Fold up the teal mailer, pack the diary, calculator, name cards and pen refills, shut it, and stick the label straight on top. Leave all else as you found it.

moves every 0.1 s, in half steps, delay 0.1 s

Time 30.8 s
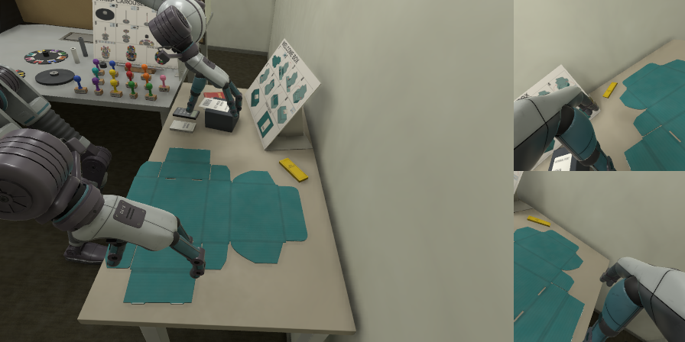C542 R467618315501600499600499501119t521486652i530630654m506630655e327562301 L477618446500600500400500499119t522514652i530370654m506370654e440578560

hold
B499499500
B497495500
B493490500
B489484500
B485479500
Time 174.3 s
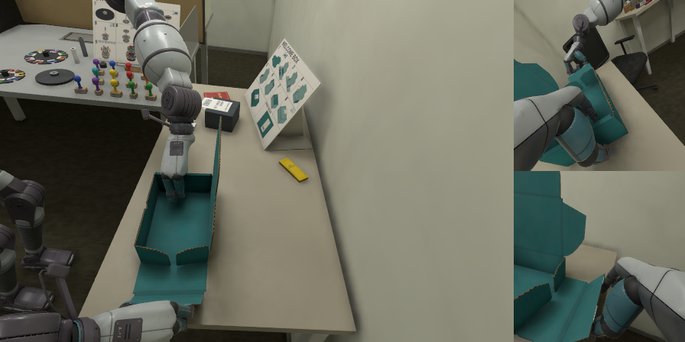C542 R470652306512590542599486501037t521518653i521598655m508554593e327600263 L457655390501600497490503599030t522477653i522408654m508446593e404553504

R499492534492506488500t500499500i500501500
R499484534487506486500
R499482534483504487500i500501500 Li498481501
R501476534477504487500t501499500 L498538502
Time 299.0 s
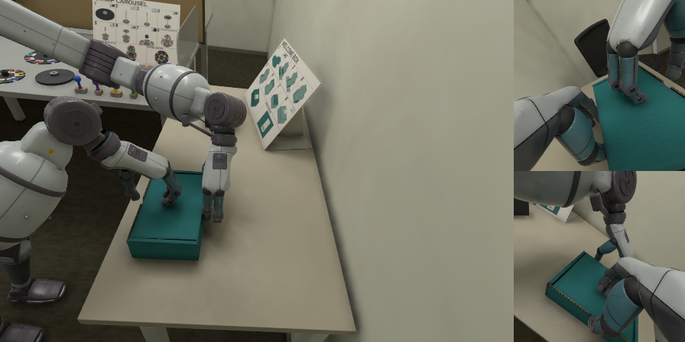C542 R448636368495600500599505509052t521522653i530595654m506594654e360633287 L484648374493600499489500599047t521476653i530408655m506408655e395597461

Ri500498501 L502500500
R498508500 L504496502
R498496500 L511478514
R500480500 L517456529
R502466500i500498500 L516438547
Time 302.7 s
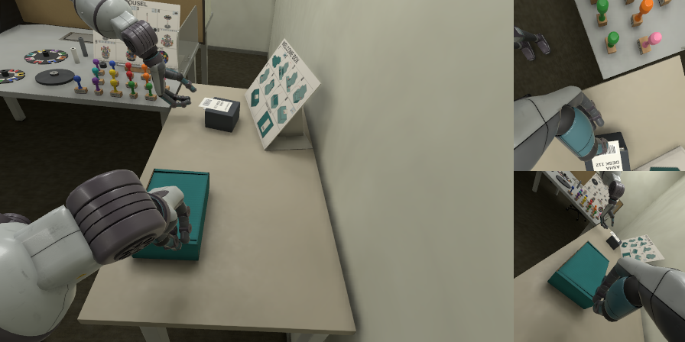C542 R472624329521598501499500600000t521551653i530565654m506563654e374602249 L448635499586547520546412510027t521466653i530419654m506418655e323552538

Rt500501500i500498500m500501501
Rt500500499i501499500
R500500498
Rt500501499
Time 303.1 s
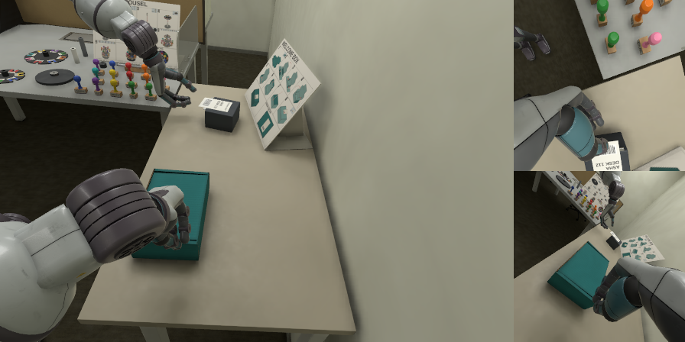C542 R472624330521598500499500600000t521551653i530566655m506563654e374602249 L448635499586547520546412511028t521466653i530418655m506418655e323552538

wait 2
Lt500501501i500497501m500501499
Rt501503500 Lt500511502i499486503m500510493
Ri499498499 Lt500528502i496471502m501526471
Lt501538500i494461498m502526453
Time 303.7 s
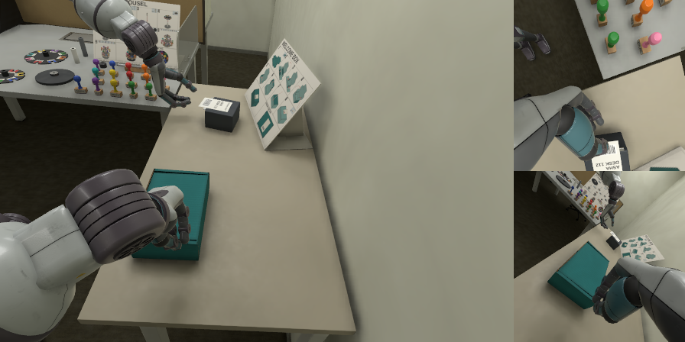C542 R472624329521598500499500600000t521550652i530565655m506563654e374602249 L448635499586547520546412511031t521469654i530413656m506421652e323552538

Lt500535497i493471497m502515452
Lt500522496i497484497m501503474
Li498493498m501501490
Lm500499495
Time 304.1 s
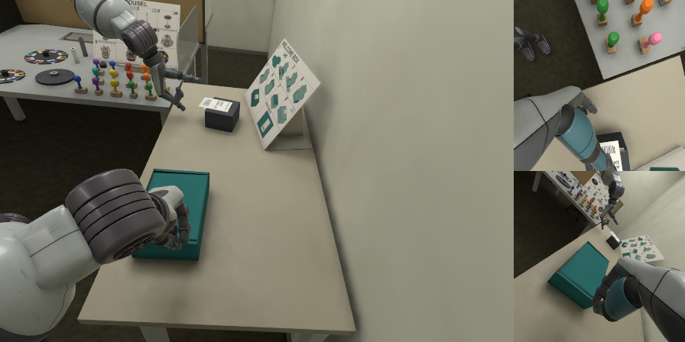C542 R472624329521598500499500600000t521551653i530566655m506563654e374602249 L448635499586547520546412511080t521510653i523374654m508447598e323552538

Lm500499495
L504502500t500497501i499504501
L510508500t500493501i499505501
L514512497t500490501i499507501
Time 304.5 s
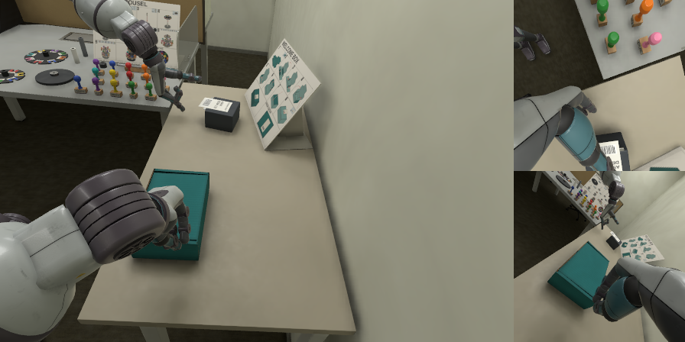C542 R472623329521598500499500600000t521551653i530566655m506563654e374602249 L449635499586547520546412511081t521512652i522376654m508446593e324553538

L516514495t500490500i500506499
Ri500498499 L516512497t500490500i500506499e514510495
L516512497t500490500e514510495
Rt500502499 L516512497t500489500i500505499e516512493
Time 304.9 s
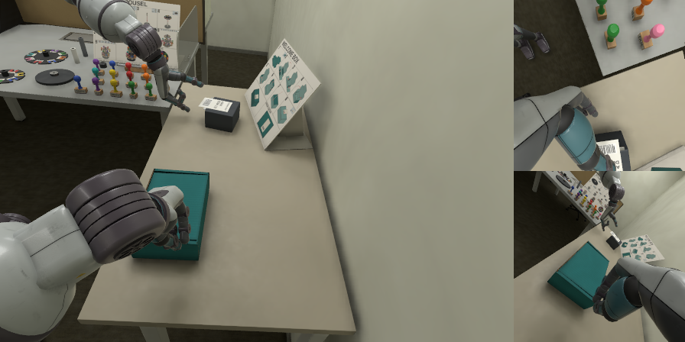C542 R472624329521598500499500600000t521551653i530566655m506563654e374602249 L452638498586547520546412511064t521500653i521386655m508446593e326555537

L516512495500498500500t500489500i500507500
L518508497t500489500i500510500
L520508495t500489500i500511500
L522504493t500490500i500511500
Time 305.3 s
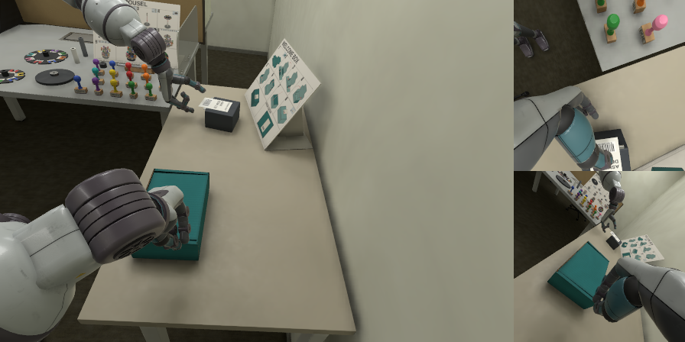C542 R472624329521598500499500600000t521551653i530566654m506563654e374602249 L455640498586547520546412511046t521487653i521395655m508446593e329558536

L520502495t500491500i500510500
L522502495t500491500i501510500
L522502495t500491500i501511500
L518500495t500491500i501511500
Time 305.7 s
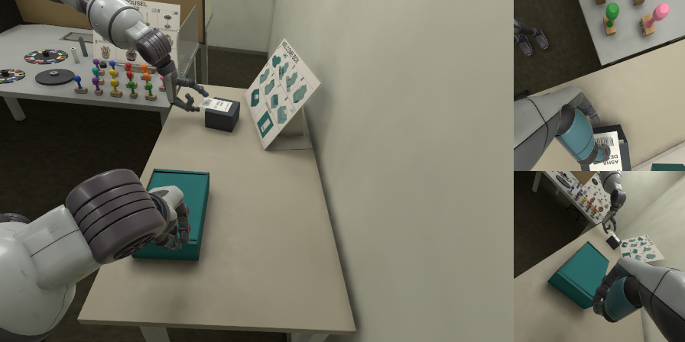C542 R472624329521598500499500600000t521551653i530566654m506563654e374602249 L459641497586547520546412511028t521475653i522408655m508446593e332561534

Lt500496500i500506500
Lt500497500i500504500
Lt500501500
Lt501496499i501506499m500500499
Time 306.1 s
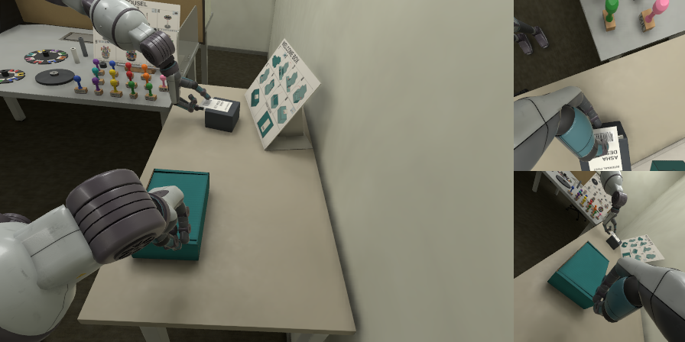C542 R472624329521598500499500600000t521551653i530566654m506563654e374602249 L462641496586547520546412511016t521468653i523417655m508446593e334563534

Lt500499500i500502500m500500501
Lt500496500i500504500
Lt500497500i501504500m500500501
Lt500496500i501505500
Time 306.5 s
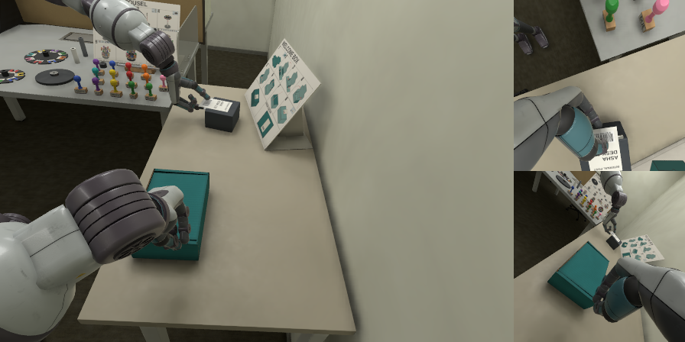C542 R472624329521598500499500600000t521551653i530566654m506563654e374602249 L462641496586547520546412511012t521465653i523421655m508446593e334563534

Lt500496500i501505500
Lt500496500i500504500
Lt500496500i500505500
Lt499496500i500505500
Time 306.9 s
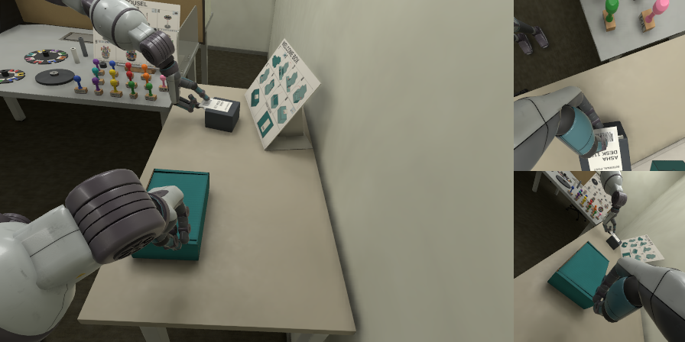C542 R472624329521598500499500600000t521551653i530566654m506563654e374602249 L462641496586547520546412511003t522460653i524427655m508446593e334563534

Lt500496500i501505500
Lt500496500i501505500
Lt500496500
Lt500496500
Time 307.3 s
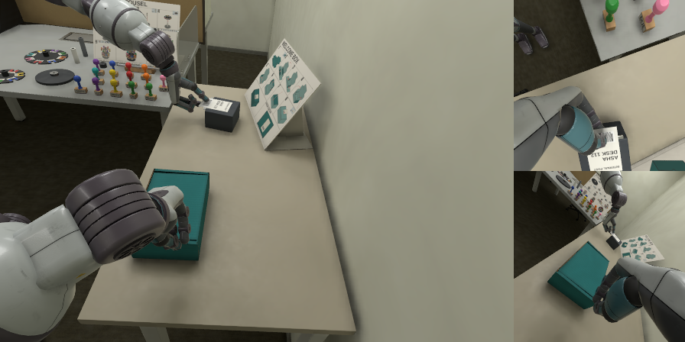C542 R472624329521598500499500600000t521551653i530566654m506563654e374602249 L462641496586547520546412511000t521456653i525433655m508446593e334563534

Lt500497499i500505498m500500499
Lt501492497i501510496m500500496
Lt501487495i502514495
L500502500t501486495i502511496m500500496
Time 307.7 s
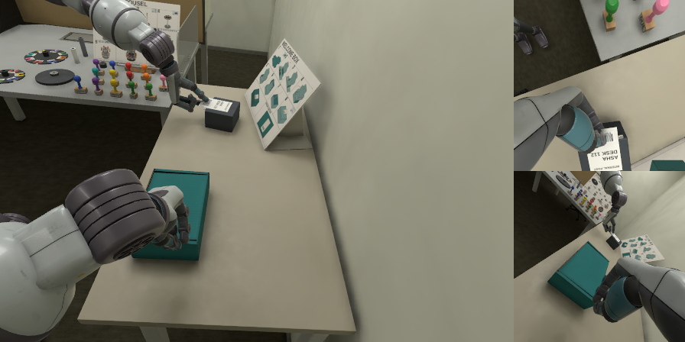C542 R472624329521598500499500600000t521551653i530566654m506563654e374602249 L462641496586547520546412511000t521455653i525437654m508446592e334562534

Lm500500496
Lm500500496
Lm500500496
Lm500500496
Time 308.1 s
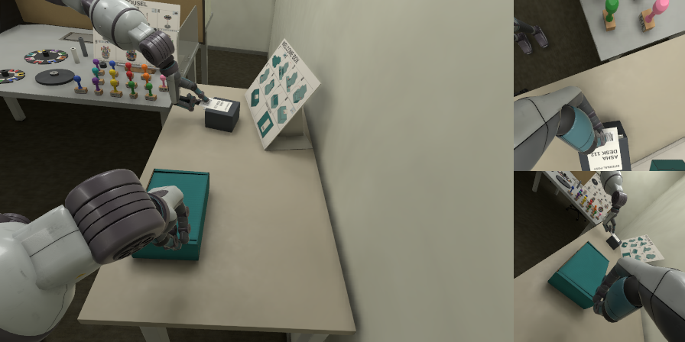C542 R472624329521598500499500600000t521551653i530566654m506563654e374602249 L462641496586547521546412511000t522454653i525438654m508446586e334562534

L498496500
L498482500m501500496
L496470500
L494464502
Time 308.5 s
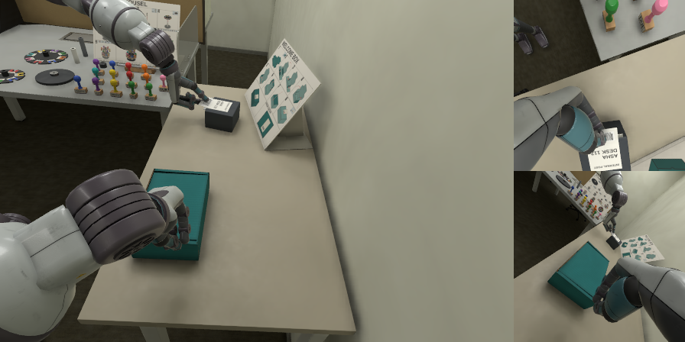C542 R472624329521598500499500600000t521551653i530566654m506563654e374602249 L462639496586547520546412511000t521453652i526438654m509446582e334562534

L492456502t502487496m500499498
L494446502
L494438502
L494434502
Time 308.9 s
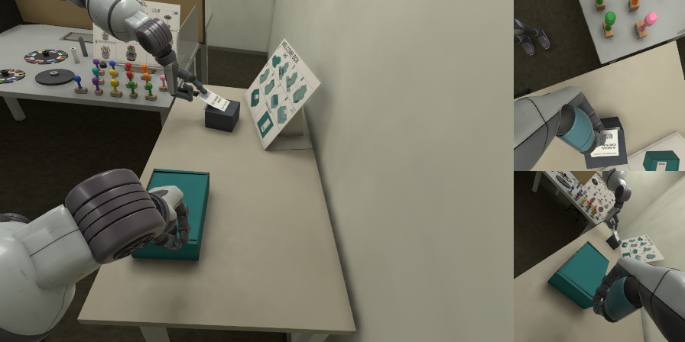C542 R472623329521598500499500600000t521551653i530566654m506563654e374602249 L460630497586547521546412511000t521452652i526438654m509445579e332558535

L494434496
L494440488
L493454464
L494474436500498500500
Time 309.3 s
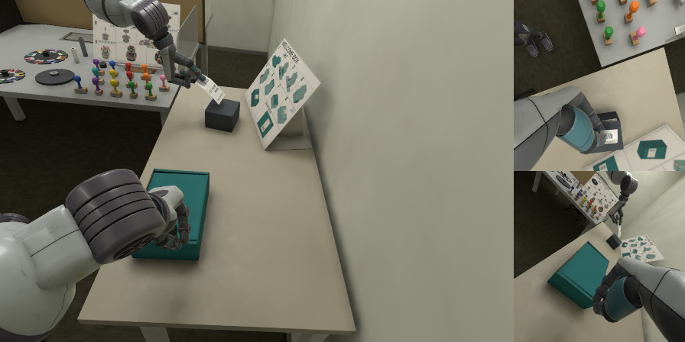C542 R472623329521598500499500600000t521551653i530566654m506563654e374602249 L459617496586547520546412511000t521452652i526437654m509445579e331553537

L495490410500496500500
L496500396500494500500e555540474
L494502390500494500500
L492504388500494500500
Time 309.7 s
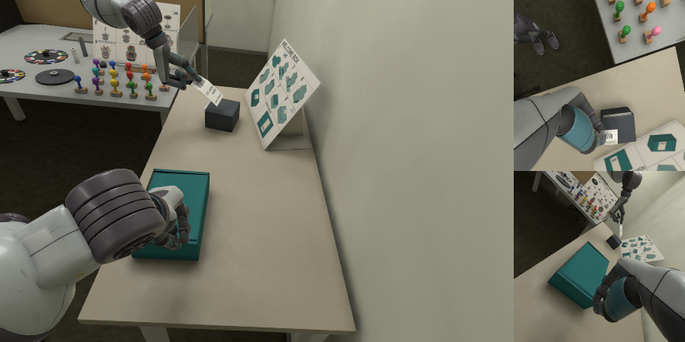C542 R472624329521598500499500600000t521551653i530566654m506563654e374602249 L458614480585547522546412512000t521452652i526437654m509445579e338559534

L492504390500494500500
L494504390
L494502390500496500500
L494502390500494500500
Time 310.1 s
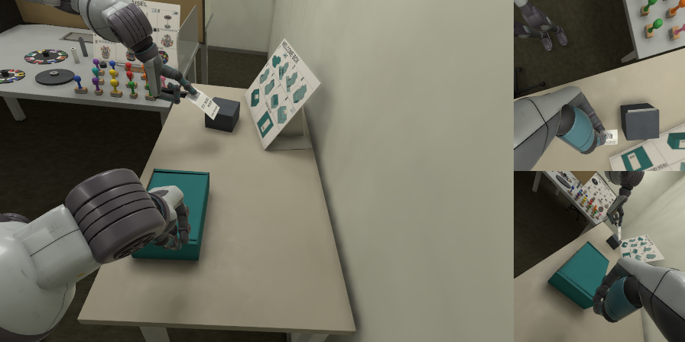C542 R472624329521598500499500600000t521551653i530566654m506563654e374602249 L457614457584547525545412514000t521452652i526437654m509445579e352569525

L492502390500494500500
L492504388500494500500
L492504390
L494502390500496500500
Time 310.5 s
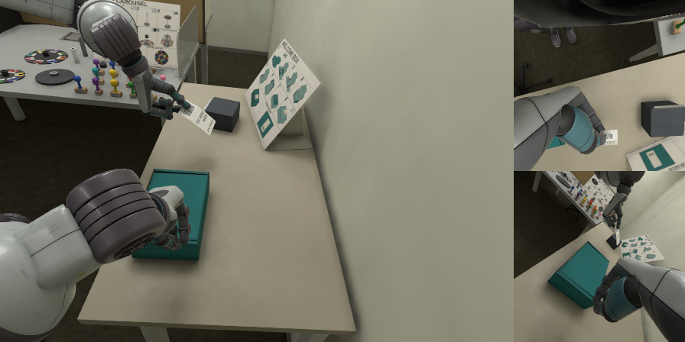C542 R472624329521598500499500600000t521551653i530566654m506563654e374602249 L455615435583547528545412515000t521452652i526437654m509445579e367579512

L494502390500494500500
L492504388500494500500
L492504390500496500500t504488496
L492502390500496500500e561518408
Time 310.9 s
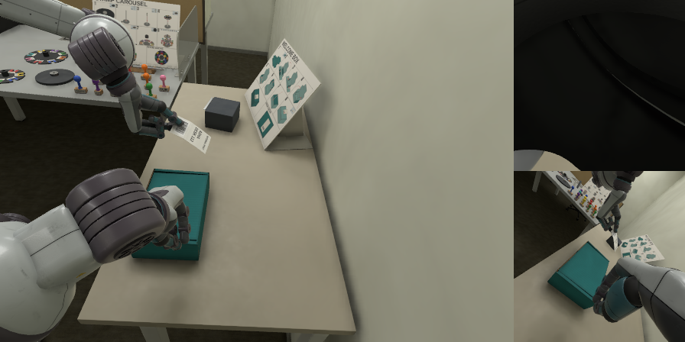C542 R472624329521598500499500600000t521551653i530566654m506563654e374602249 L454615413582547531544412517000t521452652i526437654m509445579e381587494

L492502390500496500500e571486413
L492502390500496500500e579452419
L494500390500496500500e581432421
L492502390498494500500e579424415
